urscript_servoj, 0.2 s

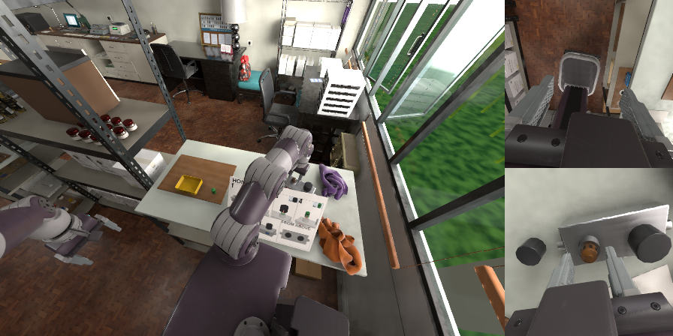R joints 104 60 16 65 0 39 0, -59 -670 95, 0 1 -100, -97 24 0, 46. L joints -29 34 4 87 0 55 29, 459 -34 313, 0 0 -100, 0 -100 0, 94. Torso joints 864. Base. Head -69 52. Camera -32 -73 874, 22 -58 -79, -93 -36 0
servoj([1.8155, 1.0533, 0.2808, 1.1337, 0.0003, 0.6847, -0.0073]) # right
rq_move(131) # right
servoj([-0.5051, 0.5972, 0.0642, 1.5176, 0.0011, 0.9632, 0.5044]) # left
rq_move(0) # left
set_torso([0.864])
set_base([0.000, 0.000, 0.0000])
set_head([-1.2018, 0.9012])

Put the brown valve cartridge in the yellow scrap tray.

servoj([1.8158, 1.0910, 0.2849, 1.1110, 0.0003, 0.6635, -0.0071]) # right
set_head([-1.1993, 0.8997])
